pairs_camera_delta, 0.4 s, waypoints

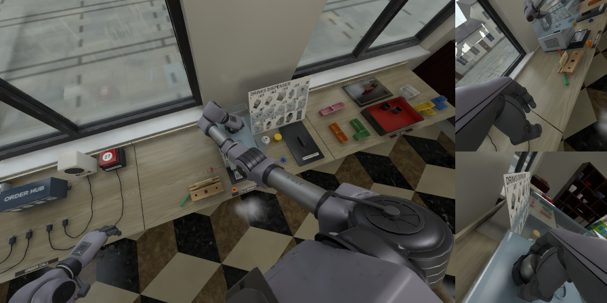R 35 -137 876, 0 37 93, 99 -15 6, 50, tips 14 8 124, 23 73 125, 5 73 125, -12 43 56, -28 40 51. L -451 354 603, 0 39 92, -18 91 -38, 31, tips 15 -24 124, 22 -69 126, 5 -69 125, -13 -70 122, -33 -70 110. Base. Camera 942, 0 -39 -92

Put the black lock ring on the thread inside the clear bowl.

R: position x=+1 y=-1 z=-1 rotation rx=+0.0 ry=+0.2 rz=+0.2 grip=+2 thumb thumb_x=-1 thumb_y=-1 thumb_z=+0 index index_x=+0 index_y=+1 index_z=+0 middle middle_x=+0 middle_y=+1 middle_z=+0 ring ring_x=+0 ring_y=-2 ring_z=+0 little little_x=+0 little_y=+0 little_z=+0 | L: position x=+0 y=+0 z=+1 grip=-1 thumb thumb_x=+0 thumb_y=+0 thumb_z=+0 index index_x=+0 index_y=+1 index_z=+0 ring ring_x=+0 ring_y=+0 ring_z=+0 little little_x=+0 little_y=+0 little_z=+0 | base forward=+0 left=+0 turn_left=+0.0
